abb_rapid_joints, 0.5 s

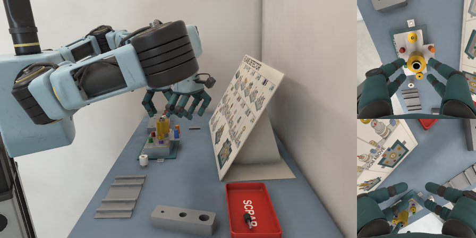R joints 111 48 -101 112 -75 90 42, 430 -167 166, 0 -1 -100, -94 -34 0, 27, tips 19 -22 110, 19 22 109, -19 22 109, -19 -22 109. L joints 110 26 -103 104 -73 82 35, 422 44 140, 0 0 -100, 76 -65 0, 44, tips 19 30 131, 19 -30 131, -19 -30 131, -19 30 131. Torso joints 672. Base. Camera 82 -861 423, 39 87 -31, 90 -43 -8
T_ROB_R: MoveAbsJ [111.5,48.1,-100.5,111.7,-74.9,90.3,42.5], vmax, fine, tool0;
T_ROB_R: g_MoveTo 27.4;
T_ROB_R: Set_thumb [18.6,-21.6,109.6];
T_ROB_R: Set_index [18.6,21.9,109.3];
T_ROB_R: Set_middle [-18.6,21.8,109.3];
T_ROB_R: Set_ring [-18.6,-21.7,109.3];
T_ROB_L: MoveAbsJ [110.3,25.7,-102.8,104.1,-73.4,82.2,34.8], vmax, fine, tool0;
T_ROB_L: g_MoveTo 44.3;
T_ROB_L: Set_thumb [18.6,30.1,131.0];
T_ROB_L: Set_index [18.6,-30.4,130.9];
T_ROB_L: Set_middle [-18.6,-30.0,131.0];
T_ROB_L: Set_ring [-18.6,30.0,130.9];
Set_torso [672.3];
Set_base [0.0,0.0,0.0];

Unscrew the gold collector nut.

T_ROB_R: g_MoveTo 26.9;
T_ROB_R: Set_thumb [18.6,-21.6,109.8];
T_ROB_R: Set_index [18.6,21.7,109.7];
T_ROB_R: Set_middle [-18.6,21.5,108.5];
T_ROB_R: Set_ring [-18.6,-21.5,108.5];
T_ROB_L: MoveAbsJ [106.9,25.3,-105.4,105.0,-77.4,78.6,36.0], vmax, fine, tool0;
T_ROB_L: g_MoveTo 44.2;
T_ROB_L: Set_thumb [18.6,30.1,130.7];
T_ROB_L: Set_index [18.6,-29.9,130.7];
T_ROB_L: Set_middle [-18.6,-30.3,131.1];
T_ROB_L: Set_ring [-18.6,29.9,130.9];
Set_base [-0.1,0.1,0.0];
